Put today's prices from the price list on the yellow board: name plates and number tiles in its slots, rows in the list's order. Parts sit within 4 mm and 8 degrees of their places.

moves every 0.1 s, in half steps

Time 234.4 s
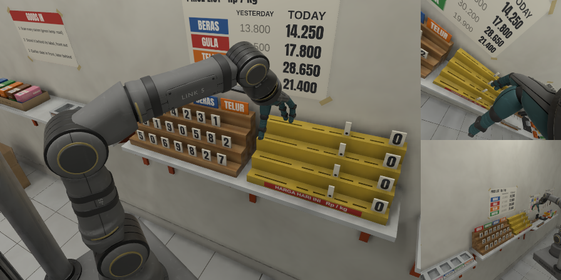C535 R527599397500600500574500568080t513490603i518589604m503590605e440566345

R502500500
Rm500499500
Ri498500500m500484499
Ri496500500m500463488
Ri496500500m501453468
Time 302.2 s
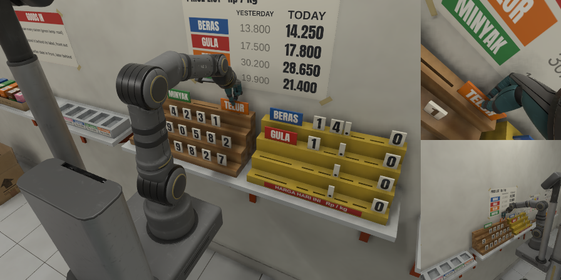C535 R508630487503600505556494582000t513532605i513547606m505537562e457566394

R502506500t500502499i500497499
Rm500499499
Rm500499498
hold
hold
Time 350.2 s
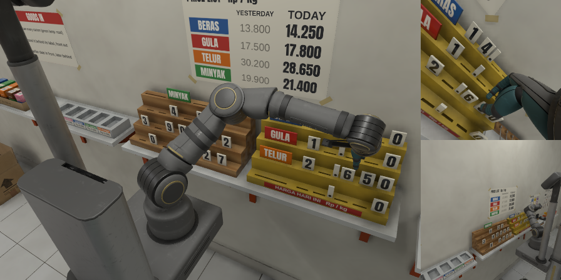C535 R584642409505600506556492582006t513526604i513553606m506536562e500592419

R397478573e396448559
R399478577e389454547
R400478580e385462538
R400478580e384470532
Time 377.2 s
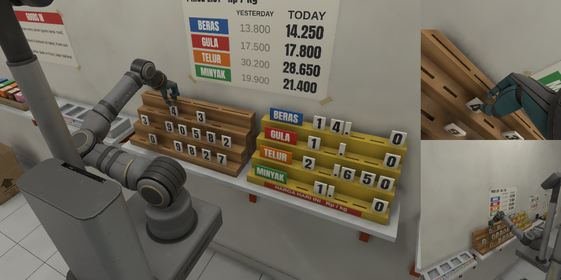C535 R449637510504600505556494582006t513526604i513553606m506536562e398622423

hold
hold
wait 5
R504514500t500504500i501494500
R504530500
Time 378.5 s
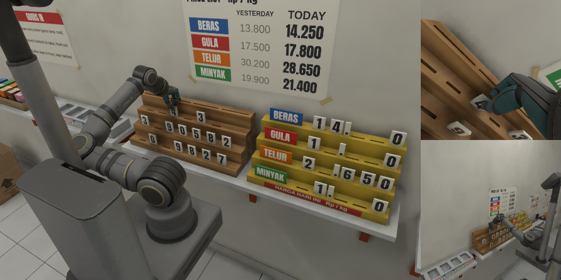C535 R449643510504600505556494582000t513530605i514545606m506536562e398624421

Rt500502499i500497499m500500499
hold
Rm500500498
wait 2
R502498500
R502486500
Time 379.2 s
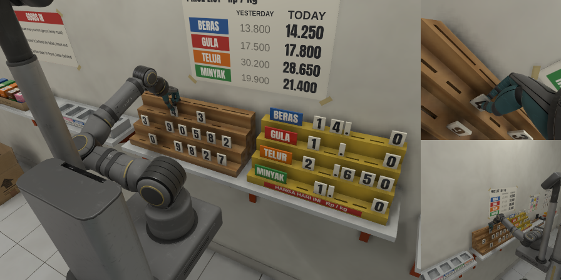C535 R449643510504600505556494582000t512530604i514544606m506536560e397625421

R502472500
R500460496
R501454490e504484502
R500452472e497488490
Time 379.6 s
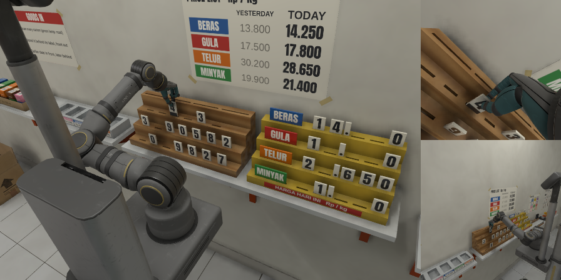C535 R449637509504600505556494582000t512530604i514544606m506536560e398622422

R507452452
R533464432
R565478422
R592492420e499480488
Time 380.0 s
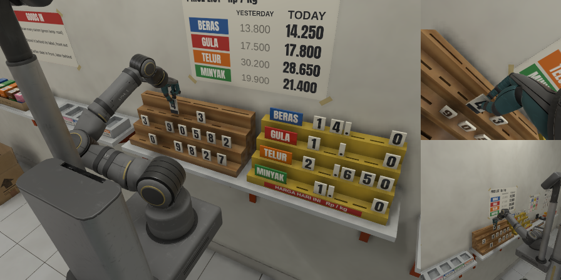C535 R454630498504600506556493582000t512530604i514544606m506536560e397618417

R602502419e506476498
R606508419e512472507
R606510419e515466511
R606510419e523462520
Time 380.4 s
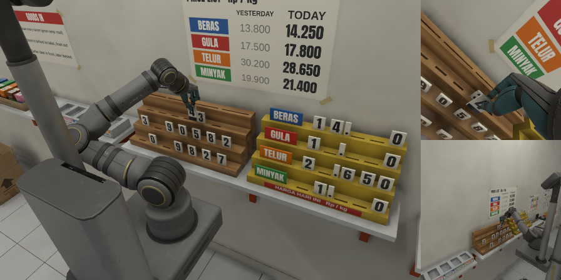C535 R471630485503600506556493582000t512530604i514544606m506536560e398613418

R606512419e528456524
R606514419e538450529
R604514419e546444531
R604514419e558440534
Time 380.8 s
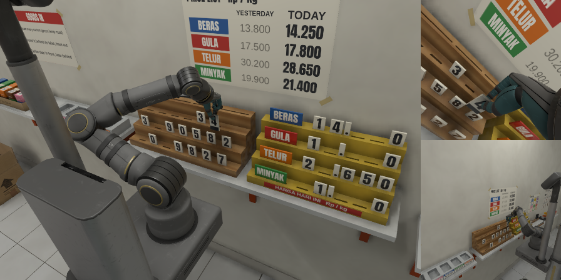C535 R492633468503600506556494582000t512530604i514544606m506536560e405604423

R604514419
R604516417500502500500
R602516417
R602516417
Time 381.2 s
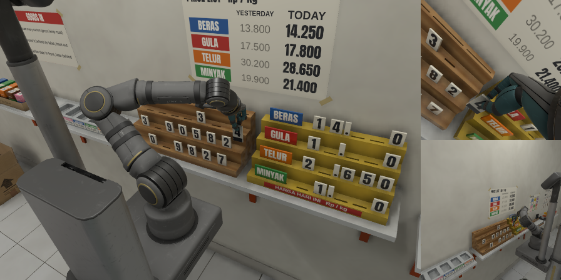C535 R511636453503600506557493582000t512530604i514544606m506536560e420591428

R602516417
R602516417
R600516416
R602516417
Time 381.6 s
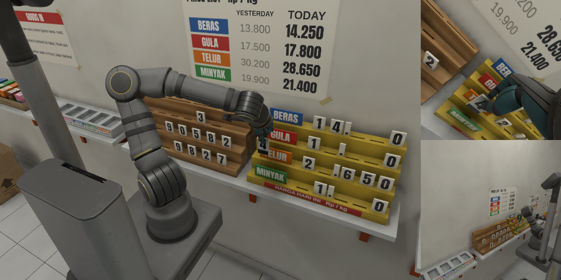C535 R530639438503600506557494582000t512530604i514544606m506536560e441577425

R598516418
R585514429
R568512442
R559508454
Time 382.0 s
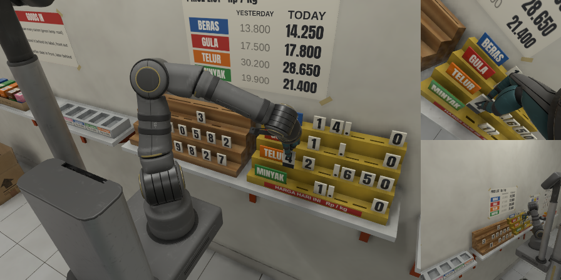C535 R546642424503600506557494582000t512530604i514544606m506536560e461569411

R561506452e560498468
R570506445500502498500e577520517
R578514437500502498500e593538544
R591520434e610552537
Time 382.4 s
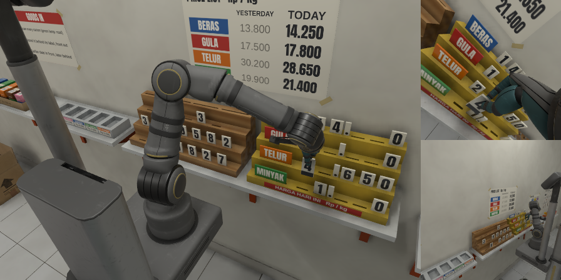C535 R558644414503600506557493582000t512530604i514544606m506536560e474572411

R599522432e617560518
R598526450e608562503
R588532476e586560498
R564542502
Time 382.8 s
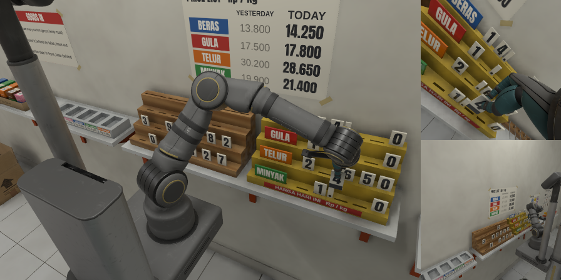C535 R576648405503600506557493582000t512530604i514544606m506536560e495583413

R539548517
R517544515
R505536508
R502524502
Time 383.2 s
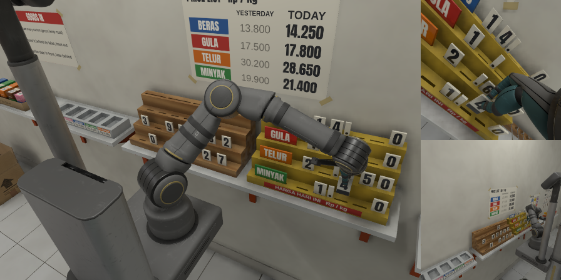C535 R581657407504600506557493582000t512530604i514544606m506536560e500588414

R500516500
R500508500
hold
hold
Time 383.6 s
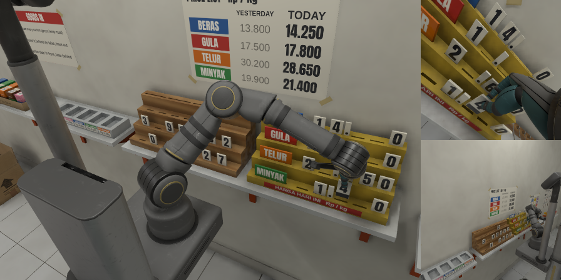C535 R581659407504600506557493582000t512530604i514544606m506536560e500589414

hold
hold
hold
R498498502
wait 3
R502508502502500500500
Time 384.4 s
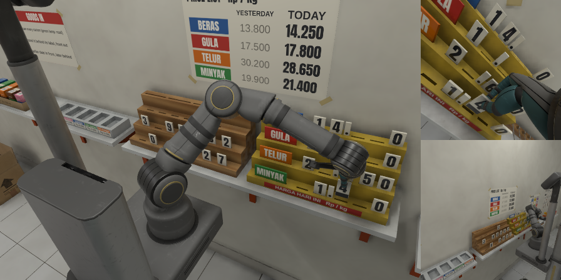C535 R581659407504600506557493582000t512530604i514544606m506536560e500589414

R504514504
R504520502
R502518502502500500500
R500518502
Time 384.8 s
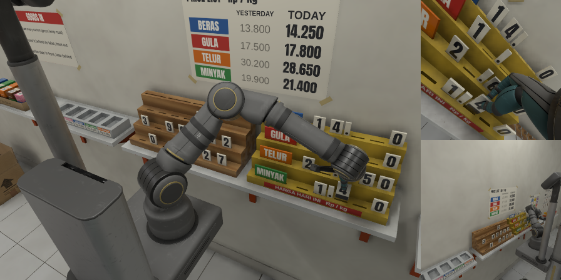C535 R581662408504600507557492582000t512530604i514544606m506536560e501590414

R500518500
R500520500
R502522500
R500520502
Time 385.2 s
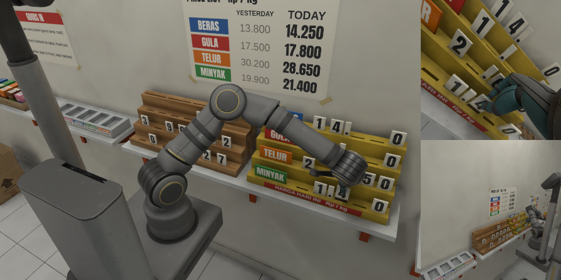C535 R581666408504600508557492581000t512530604i514544606m506536560e502591414

R500516502
R500510500
hold
hold
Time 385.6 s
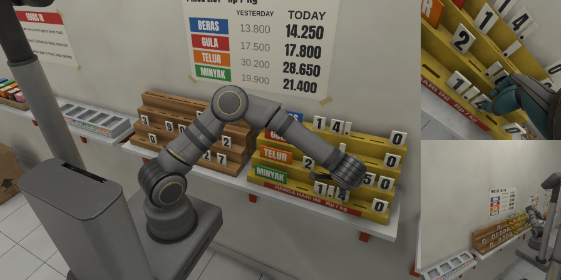C535 R581668408504600508557491582000t512530604i514544606m506536560e503592414

hold
Rt500501500i500499500
R500498502t501500500i500499500
Rt500499500i500501500
Rt500498500i500502500
Rt500497500i500503500
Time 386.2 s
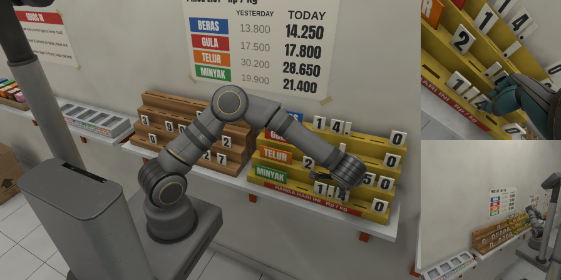C535 R581668408504600508557492582000t512528605i514544606m506536560e503592414

Rt500497500i499505500
R498498498t500496500i499510500m500500501
R498496496i499509500m500500502
R498484496t501500500
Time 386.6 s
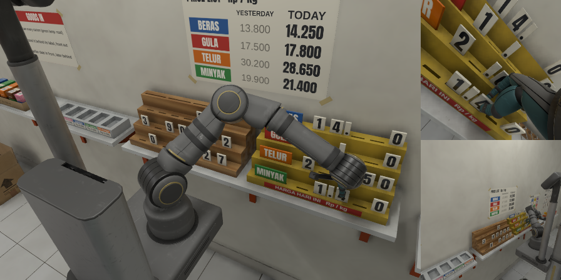C535 R581667408504600508557492582005t512525605i513548606m506536560e503592414

R498474498t500502500e492492505
R494460496
R489454489t500501500
R469454484
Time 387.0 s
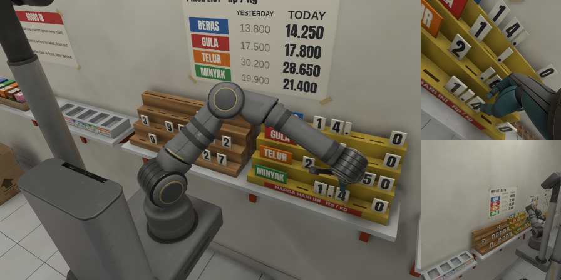C535 R580661406504600508557491582006t512526605i513553606m506536562e501589414

R447456488
R425460513
R411462542e405436508
R407464570498500502500e388436501
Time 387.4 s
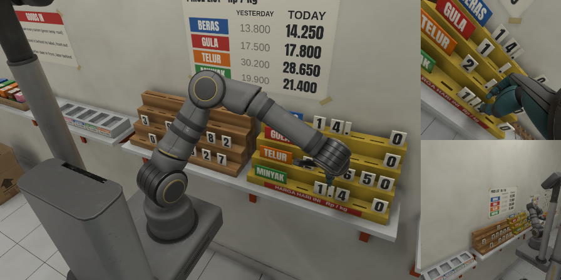C535 R568653408505600508558491581006t513526605i513553606m506536562e489579414

R412462580e383440480
R427468573e400452463
R442474558e421464449
R453480549e439470416
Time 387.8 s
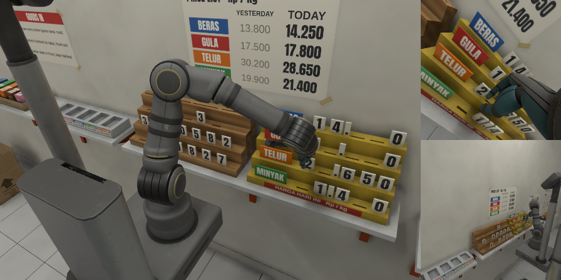C535 R553647421504600507558492581006t513526605i513553606m506536562e469570408

R453482547500500504500e454476353
R446480555e465492327
R442474560502498498500
R433468570500498496500
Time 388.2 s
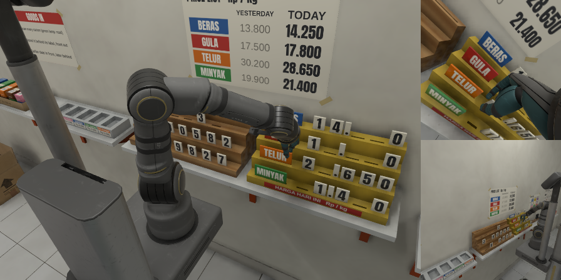C535 R545645429502600507558493581006t513526605i513553606m506536562e462567381

R421468577
R410472580
R406476580
R403480578
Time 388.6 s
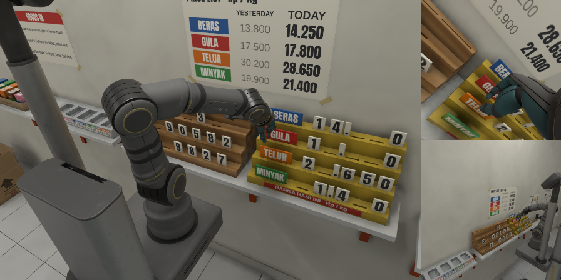C535 R530639443504600507557492582006t513526605i513553606m506536562e453568375

R403482576
R401486574
R401490572
R399494567500498502500
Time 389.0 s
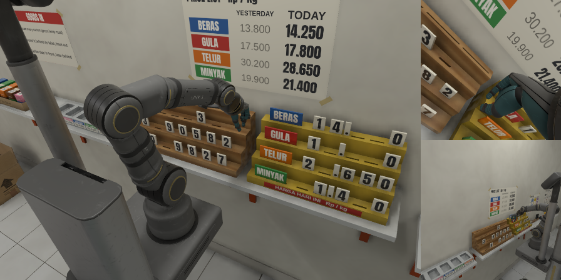C535 R509636458504600506557492582006t513526605i513553606m506536562e446569375

R400498563
R398502559
R398504557500500502500
R396510555
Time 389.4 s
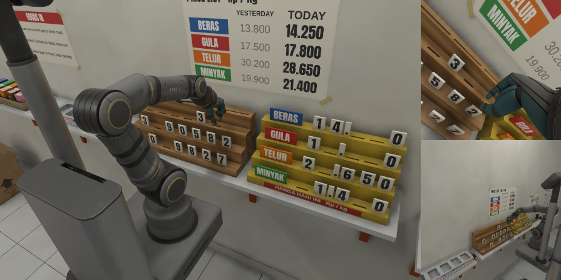C535 R490636469504600506557493582006t513526605i513553606m506536562e440570377

R392512553
R386520551
R383524546500498502500
R385528542
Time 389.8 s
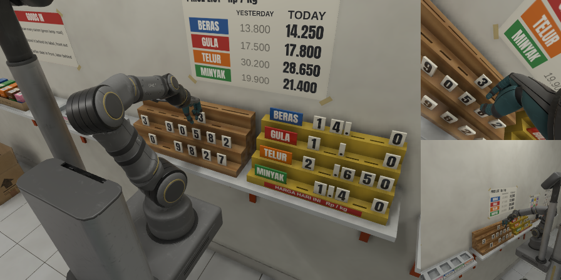C535 R469639478504600506557493582006t513526605i513553606m506536562e435570380

R385532538
R387534535
R390538529
R392542527e475506538
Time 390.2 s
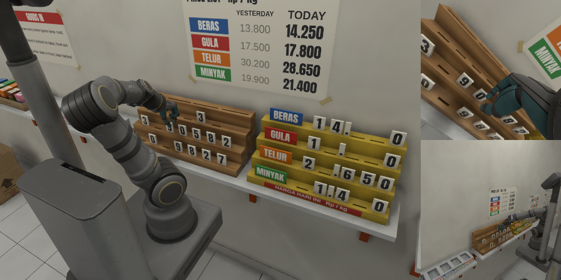C535 R448645485504600505557493582006t513526605i513553606m506536562e430572386

R390544529e481506547
R395542537e482508559
R406536550e478516567
R434532558e471522568
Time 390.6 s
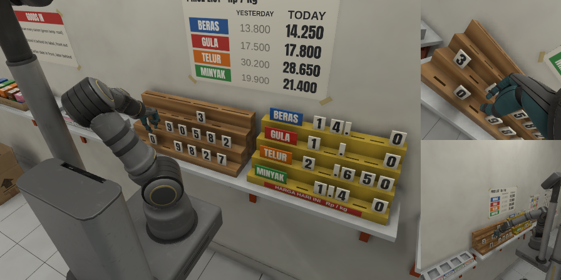C535 R428653491504600505557493582006t513526605i513553606m506536562e426574396

R470534558
R497536546
R508532527
R507524511
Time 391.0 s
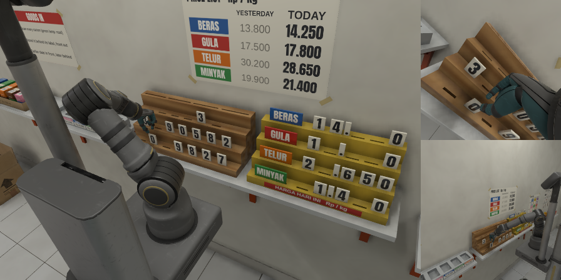C535 R424660500504600505557494582006t513526605i513553606m506536562e420578405

R504516504
R504510502
hold
hold
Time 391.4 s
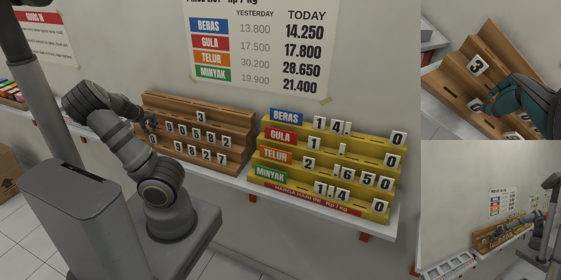C535 R424662501504600505557494582006t513526605i513553606m506536562e419579406

hold
hold
hold
R502500498
R504500498
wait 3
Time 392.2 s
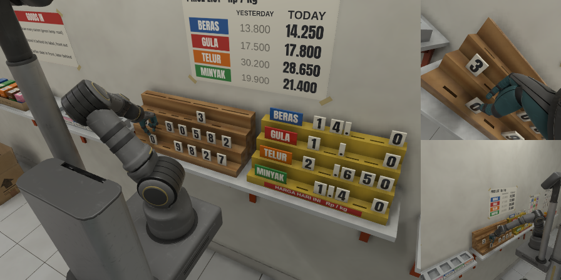C535 R425662500503600506556493582006t513526605i513553606m506536562e419579406

R502516500t500503500i500496500
R502530500t500506500i500494500
R504532498i501494500
R502522498t500505500i501493500
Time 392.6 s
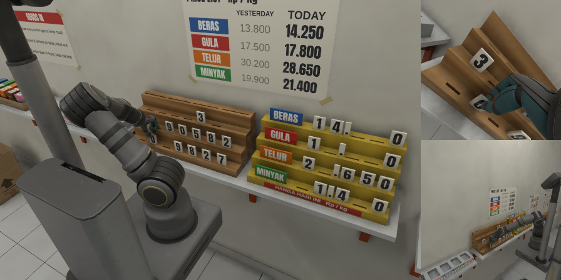C535 R425667500504600506557493582000t513531605i513548606m506536562e417581407

R502512500t500505500i501494499
Rt500502499i500496499
Rt500503499m500500499
hold
Rt501503499m500500498
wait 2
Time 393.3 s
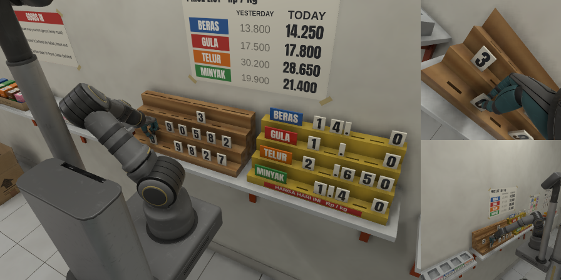C535 R425668500503600506556493582000t513531605i514546606m506536560e416582408

R504498500
R504486500
R502472498
R500460496
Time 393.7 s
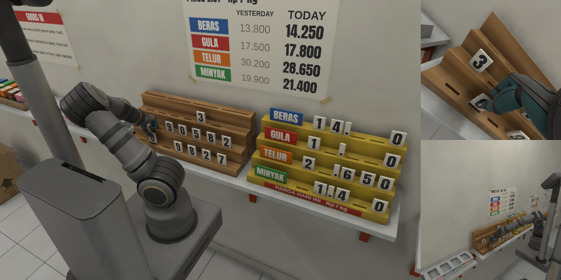C535 R425665500503600506556493582000t513531605i514546606m506536560e417581407

R499454490
R500450474e534470468
R505452452
R536456440
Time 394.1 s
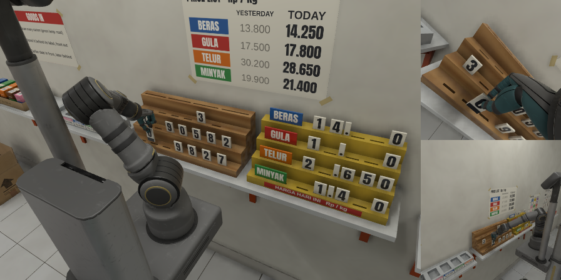C535 R425656494503600506556493582000t513531605i514546606m506536560e423575401

R570460439
R596462450
R605462463e565478452
R610460473e531492450
